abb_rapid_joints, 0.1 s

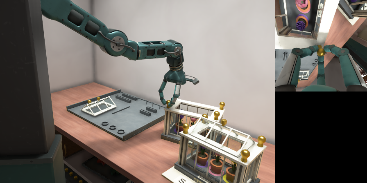R joints 69 50 40 7 -68 160, 276 -510 184, -18 22 -96, -60 74 29, 19, tips 0 -18 152, 15 9 152, -15 9 153. Torso joints 841. Base. Camera -649 -270 573, 94 -10 -34, -10 -100 2
MoveAbsJ [68.9,49.6,40.1,7.5,-67.6,160.5], vmax, fine, tool0;
g_MoveTo 18.8;
Set_thumb [0.0,-18.0,152.0];
Set_index [15.1,8.7,152.4];
Set_middle [-15.3,8.8,153.1];
Set_torso [841.2];
Set_base [0.0,0.0,0.0];

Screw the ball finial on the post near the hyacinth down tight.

MoveAbsJ [68.9,49.7,40.3,11.9,-69.8,148.3], vmax, fine, tool0;
g_MoveTo 20.4;
Set_thumb [0.0,-18.7,152.0];
Set_index [15.7,9.0,152.1];
Set_middle [-15.5,8.4,152.6];
